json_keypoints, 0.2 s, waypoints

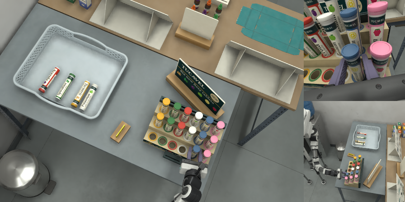R 658 -486 987, 92 -1 -40, -1 -100 1, 35. Base. Camera 244 -262 2494, 37 1 -93, 19 -98 7
{"arm": {"points": [548.6, -485.0, 1035.0, 658.8, -458.9, 986.7, 658.2, -513.9, 987.0]}, "base": [0.0, 0.0, 0.000]}

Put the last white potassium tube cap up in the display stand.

{"arm": {"points": [526.6, -484.3, 1045.0, 636.8, -458.1, 996.7, 636.2, -513.1, 997.0]}, "base": [0.1, 0.0, 0.000]}
